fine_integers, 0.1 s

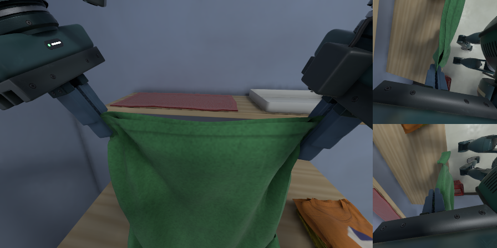R 297 -115 1189, 27 14 -95, -96 0 -28, 3. L 295 159 1202, 26 -28 -92, -96 1 -27, 3. Base. Head 8 24. Camera 121 13 1292, 90 13 -41, 14 -99 0
29733,-11467,118916,-20275,19930,-1461,256,29534,15926,120170,21207,-22267,6136,267,0,0,0,1384,4196

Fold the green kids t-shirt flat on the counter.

29045,-11462,117721,-20370,20041,-1315,168,28737,15916,118971,21186,-22214,6044,0,-11,0,0,1376,4210
